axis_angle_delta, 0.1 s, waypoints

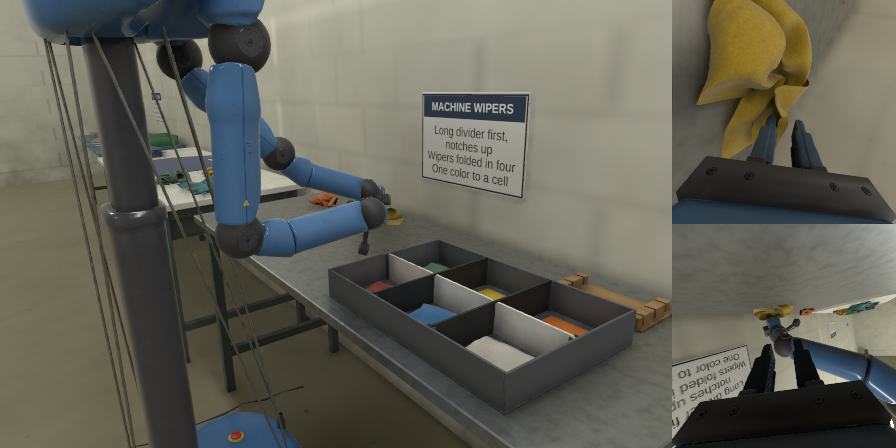R 473 -40 134, 50 81 -31, -85 53 0, 28. L 755 260 54, 70 54 -47, 28 40 88, 24. Base. Camera -270 -1125 512, 49 82 -29, 85 -52 -5

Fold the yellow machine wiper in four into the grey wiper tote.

right position: 0.0 0.0 0.0; rotation: -0.59 -0.61 0.53 0.3
left position: 0.0 0.1 0.1; rotation: 0.88 0.38 -0.30 0.6
base: 0.0 0.0 0.0
